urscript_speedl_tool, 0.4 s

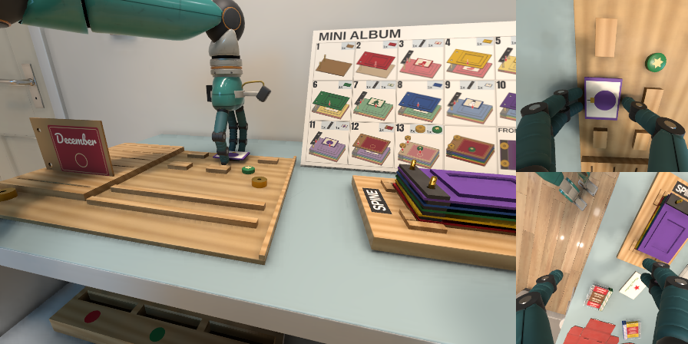R 327 -10 85, 0 100 0, -20 0 98, 114, tips 0 -66 145, 12 65 147, -12 65 147. L -57 137 480, 1 100 1, -24 1 -97, 56, tips 0 38 145, 12 -36 147, -12 -36 147. Base. Head 30 21. Camera 1020, 0 36 93, 100 0 0

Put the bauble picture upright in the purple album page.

speedl(in_tool([0.000, 0.000, 0.000, 0.00, 0.00, 0.00]), a=5) # right
rq_move(24) # right
set_thumb([0.000, 0.000, 0.000]) # right
set_index([0.000, 0.000, 0.000]) # right
set_middle([0.000, 0.000, 0.000]) # right
speedl(in_tool([0.000, 0.000, 0.000, 0.00, 0.00, 0.00]), a=5) # left
rq_move(160) # left
set_thumb([0.000, -0.009, 0.000]) # left
set_index([0.000, 0.009, 0.000]) # left
set_middle([0.000, 0.008, 0.000]) # left
set_base([0.000, 0.000, 0.000])
set_head([0.00, 0.00])
